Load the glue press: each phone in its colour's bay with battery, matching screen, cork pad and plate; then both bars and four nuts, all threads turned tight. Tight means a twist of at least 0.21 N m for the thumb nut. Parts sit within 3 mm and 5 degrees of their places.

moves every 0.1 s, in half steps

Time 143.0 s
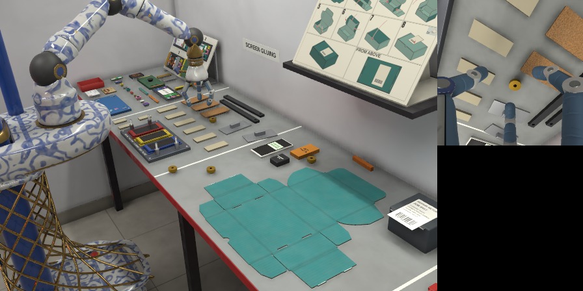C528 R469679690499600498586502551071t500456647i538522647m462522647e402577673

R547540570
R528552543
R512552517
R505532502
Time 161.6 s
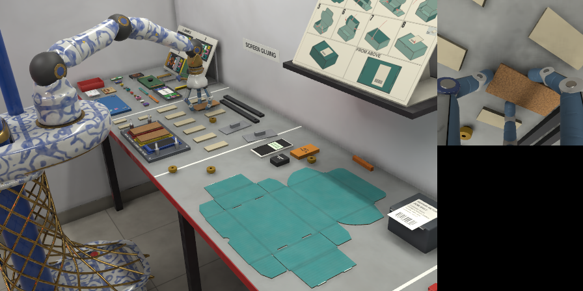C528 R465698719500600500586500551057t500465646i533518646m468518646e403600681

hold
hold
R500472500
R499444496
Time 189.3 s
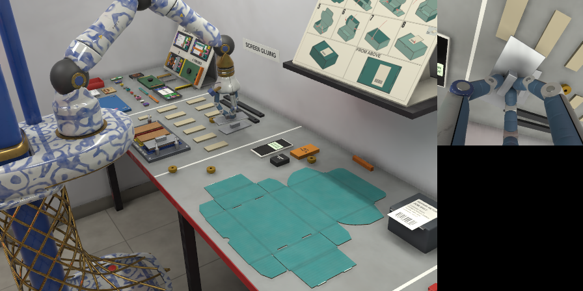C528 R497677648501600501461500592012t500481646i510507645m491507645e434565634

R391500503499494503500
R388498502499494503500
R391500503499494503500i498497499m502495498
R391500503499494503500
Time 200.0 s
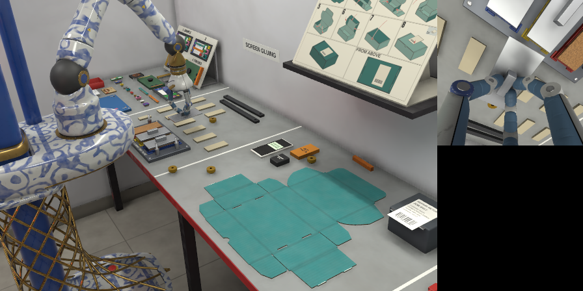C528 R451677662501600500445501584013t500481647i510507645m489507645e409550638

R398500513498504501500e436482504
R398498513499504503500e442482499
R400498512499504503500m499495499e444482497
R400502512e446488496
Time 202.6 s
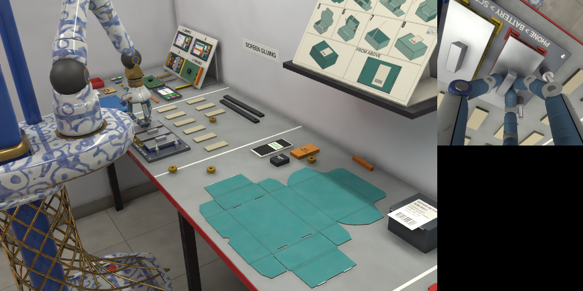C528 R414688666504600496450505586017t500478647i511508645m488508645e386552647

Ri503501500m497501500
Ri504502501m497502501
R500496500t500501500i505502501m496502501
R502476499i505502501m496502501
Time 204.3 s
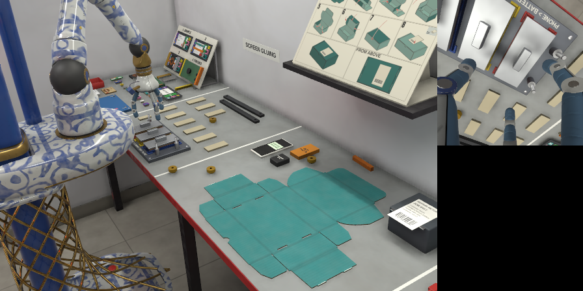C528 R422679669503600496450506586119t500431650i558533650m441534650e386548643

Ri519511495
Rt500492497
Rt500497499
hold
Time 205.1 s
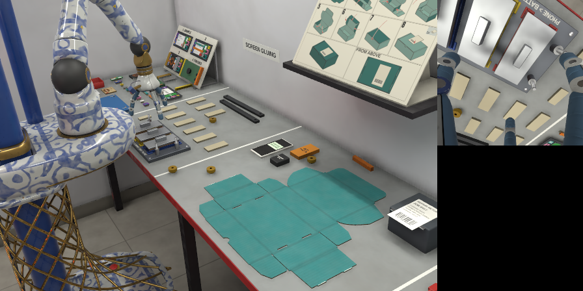C528 R424679671504600496450505586142t500418646i571541647m429541646e387548644

B527514500
B526513500
B518509500
hold
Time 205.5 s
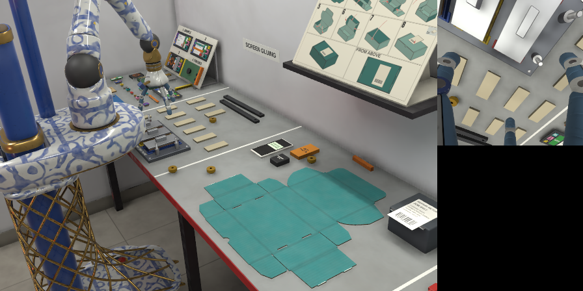C528 R430679681503600495450506586142t500418646i571541647m429541646e394548654

hold
hold
hold
hold
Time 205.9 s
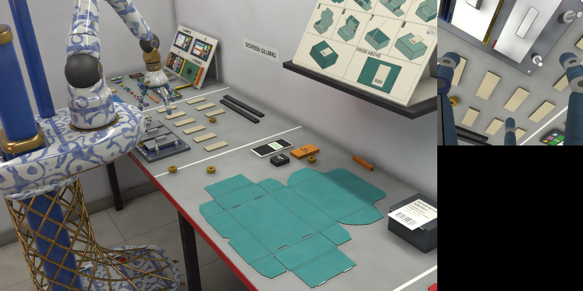C528 R430679680503600496450506586142t500418646i571541647m429541646e394548654

hold
R504500501500502500500t500501500m501499500
R524500508500508500500t500507500i495497500m506496500
R548500517502516499500t500512500i490494500m511494500
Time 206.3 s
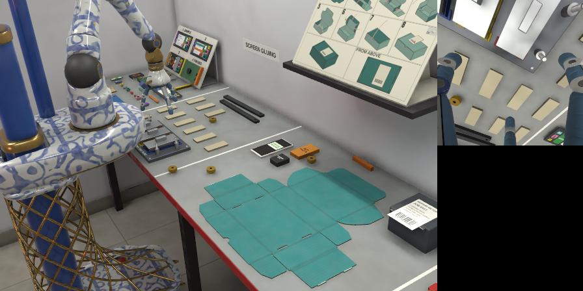C528 R433679682503600496454505588140t500422647i568539647m433539647e395549655

R569500522502528499500t500512500i490494500m511494500
R579498525502536499500t500510500i491494500m510494500
R582498528502542499500t500506500i491494500m510494500
R584500527504548499500t500505500i490495500m511494500e532538529
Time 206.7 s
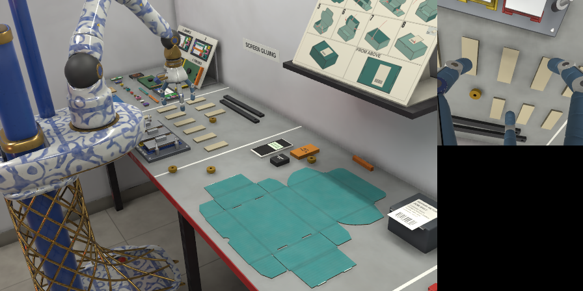C528 R451679687502600496481505598112t500434647i556532647m446531647e402555660

R584500527504552499500t500505500i490495500m510494500e532542529
R584500527504554499500t500506500i490495500m510494500e535544526
R584500527504556499500t500508500i490494500m511494500e538546523
R582500528504556499500t500508500i490494500m509495499e541548519
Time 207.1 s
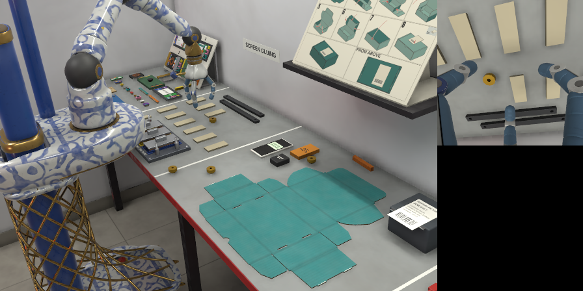C528 R469679694501600497523503597088t500442647i544526647m458524647e410565666

R582500528504556499500t500509500i496498500m504498500e545550518
R583500525504556501500t500509500i496497500m503498499e546554515
R584500527504554501500t500509500i497498499
R582500528504550499500t500504500
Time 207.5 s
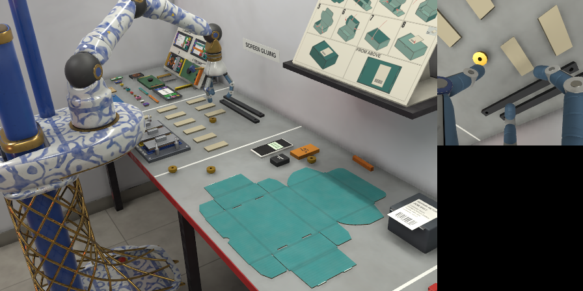C528 R488679700499600498561502579074t500453647i539522646m462522646e421578669

R582500528504548499500t500505500i498499499
R582508528504544499500t500502500i497498500m504498500
R574528522502538499500t500506499i492496499m508496499
R557548518502532499500t500501500i499499500m501499500
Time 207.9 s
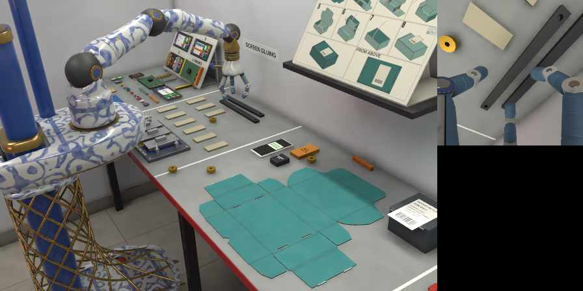C528 R504683705499600499583502556064t500457646i534520646m467519645e436594667

R534556511504520499500t500501499i502501500m497501500
R512550504i504502500
R503528501m497502500
R501510502502500499500
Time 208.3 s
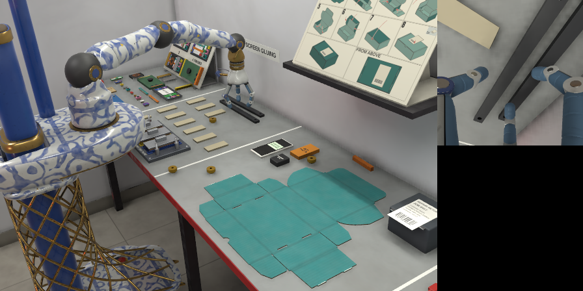C528 R507692706499600500586501551069t500457646i537521646m463521645e442605665

hold
R500498500
hold
hold
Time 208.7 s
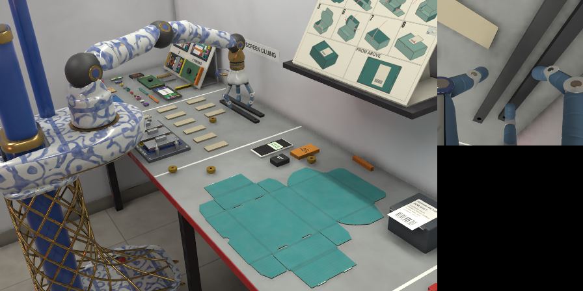C528 R507692706499600501586500551070t500457646i537521646m463522645e442605665

R495514498497500499500
R489526493
R492528495
R497522497
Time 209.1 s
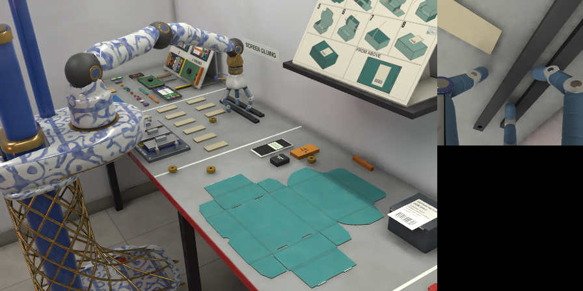C528 R505697705500600500586501551070t500457646i537521646m463522645e441606666

R494514496
R489504493
R487498492
R487498492t500503497i498499497m503498497e479488512
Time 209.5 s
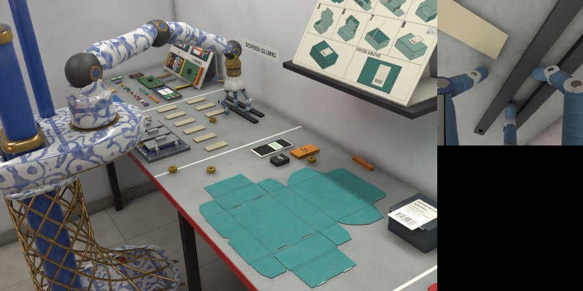C528 R503698704500600500586500551070t500457646i537522646m463522645e439604667

R494500496t500507492i493496490m507495490e488498507
R503500501t500511489i490494488m510494488
R507500502t500510491i492495493m507496493
R505502502t500505499i498499501m502499501
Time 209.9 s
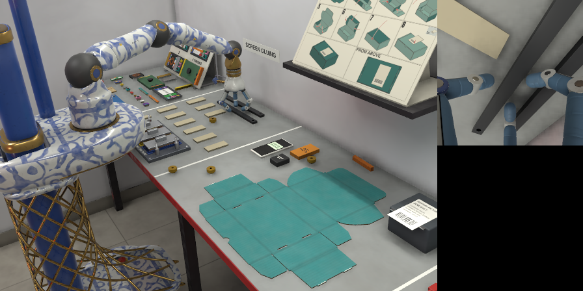C528 R504698704500600499586501551047t500469635i527516635m472516635e438605667

R503502503t500495504i500500498m500500498
R503504501t500497500i499499497m502499497
R503506501t500500495i499499496m502499496
R503508501t500505494i498499498
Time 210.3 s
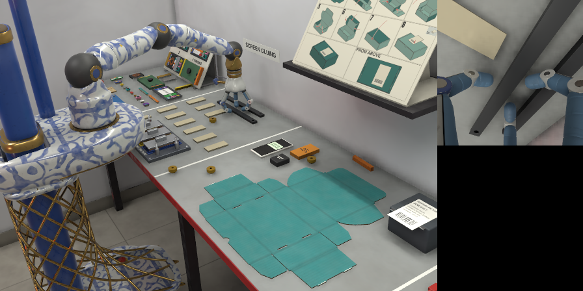C528 R504699705500600500586500551046t500467634i527515633m474515633e439606667

R503508501t500502498i498499499m501499499
R502508499t500501501i495497498m504498498
R500506500t500499501i499500500m501500500
R500506500i499500500m501500500
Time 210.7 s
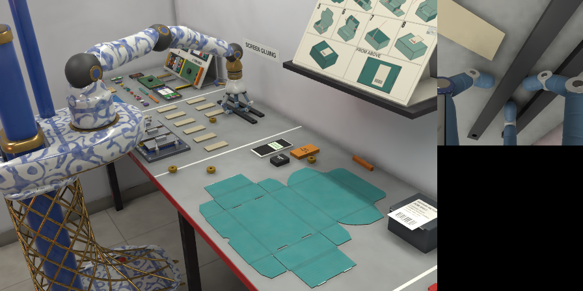C528 R504701705500600499586501551042t500468634i524514632m476514632e440608667

R500506500t500502498i497498499m503498499
R500506500t500504499i496498501m503498501
R500504500t500509499i492495501m508495501
Rt500512500i491494501m509495501
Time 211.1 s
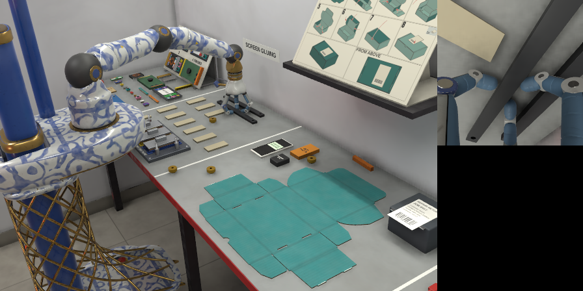C528 R505702705500600500586500551031t500474633i519511633m480512633e440609666

Rt500511500i490494500m510494500
Rt500498499i500499499m501499499
Rt500500497i498497497m501498497
R500496500
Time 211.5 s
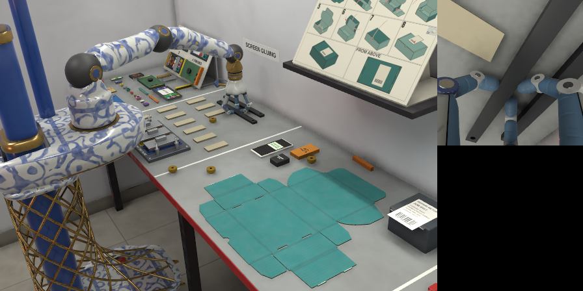C528 R505702705500600500586501551025t500475632i515510632m484510632e440609666

R497480499t500505498i497496498m502496498
R498462501t500505499
R500448500m501497500
R497434497
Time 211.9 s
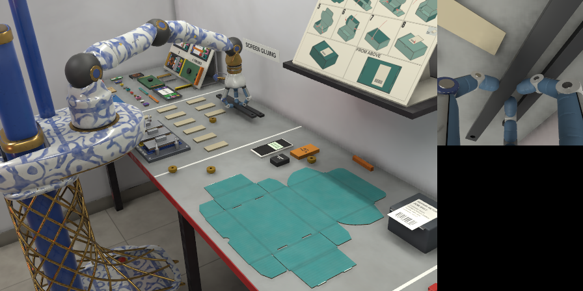C528 R504693705500600500586500551024t500475633i515510632m485510632e439603667

R491424493
R471430485
R450446473e442424515
R434468464
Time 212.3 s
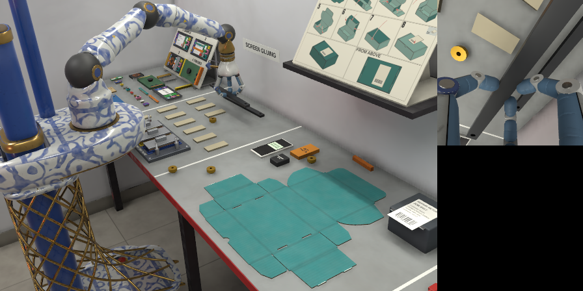C528 R497680700500600500586500551024t500475633i515510632m485510632e430588669

R424486461i499496499m501496499
R423498458
R423500458
R421500458e443454495
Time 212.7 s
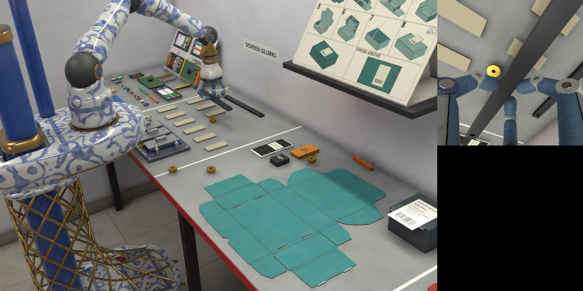C528 R480679691500600500586500551024t500475633i515510632m485509633e417573669

R422500460e445458494
R422500460e449458489
R424498459e454458485
R423498458e457460481
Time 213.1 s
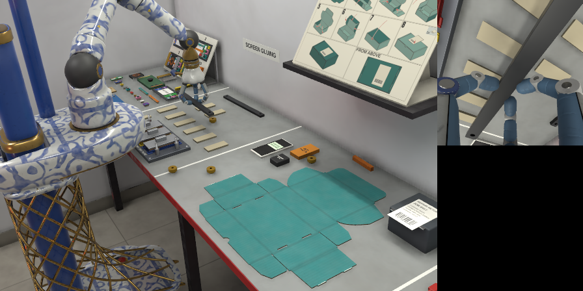C528 R465679683500600500586500551024t500475633i515509633m485509633e405563666

R424498459e460462478
R424500459e461464476
R424500459e463466475
R424500459e465468472
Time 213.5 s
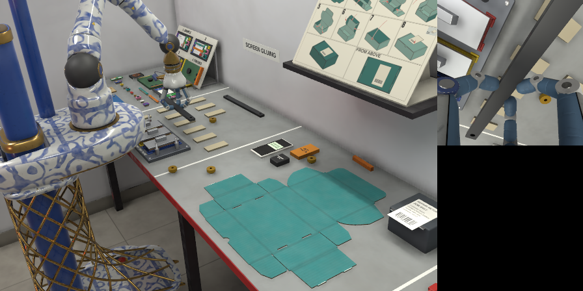C528 R446679673500600500586500551024t500475633i515509633m485509633e397555661

R426498459e466470472
R429498462
R437500467
R450500473
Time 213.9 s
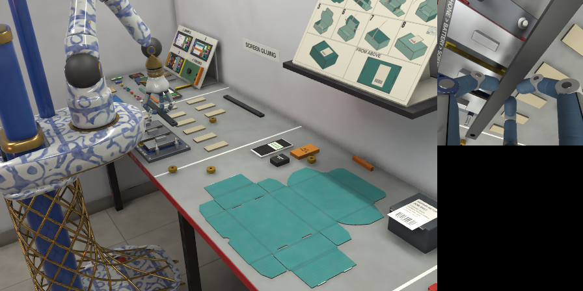C528 R431679665500600500586500551024t500475633i515509633m485509633e390548654

R463498479
R479498488
hold
hold
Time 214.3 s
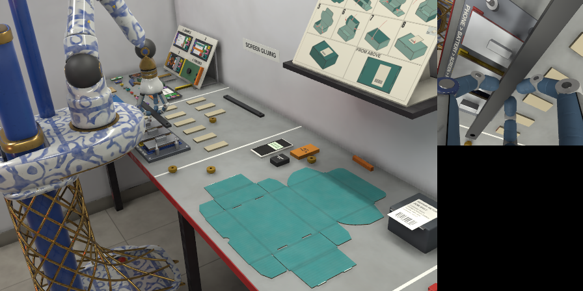C528 R427679663500600499586500551024t500475633i515509633m485509633e388546652

hold
B499499500
B493495500
B483488500
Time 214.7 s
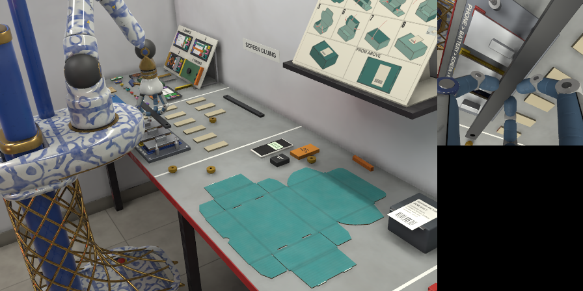C528 R427679662500600499586501551024t500475633i515509633m485509633e388546650

B474481500
B469478500
B470478500
B475482500
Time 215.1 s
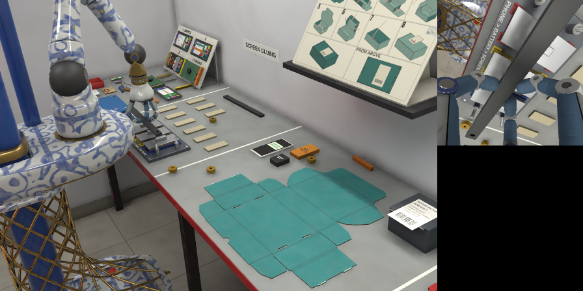C528 R419679647500600499586500551024t500475633i515509633m485509633e381546637

B485490500
hold
hold
hold
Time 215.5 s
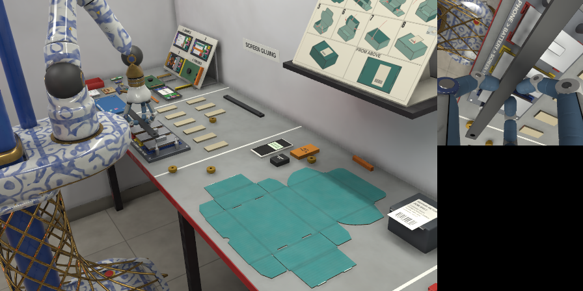C528 R418679644500600499586500551024t500475633i515509633m485509633e379546633

hold
hold
R500500500
hold
hold
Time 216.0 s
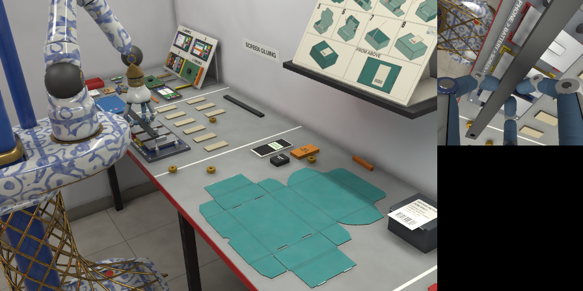C528 R418679644500600499586500551024t500475633i515509633m485509633e379546633

R500506500
R501512502498500501500
R501516502497500499500
R499518503497500499500
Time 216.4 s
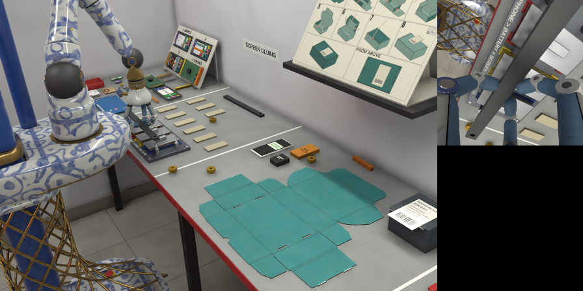C528 R418682645500600498586501551024t500475633i515509633m485509633e380548635

R501516502497500499500
R500516500
R500514500
R500512500
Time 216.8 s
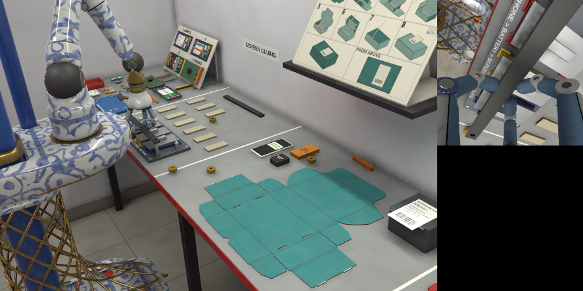C528 R418686645501600497586501551024t500475633i515509633m485509633e381551638

R500514500
R499516498
R499518498
R501520497
